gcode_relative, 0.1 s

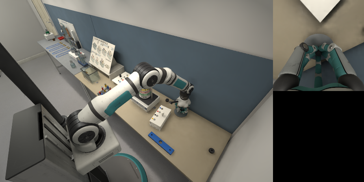R 718 -4 834, 0 0 -100, 98 21 0, 15, tips 0 -15 145, 14 -5 145, 10 12 146, -10 12 146, -14 -5 146. Base. Camera 139 -397 1696, 33 64 -69, 85 -53 -9

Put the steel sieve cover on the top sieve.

G91 G1 X0.2 Y0.2 Z5.7 A0.0 B0.0 C0.0 S0.0
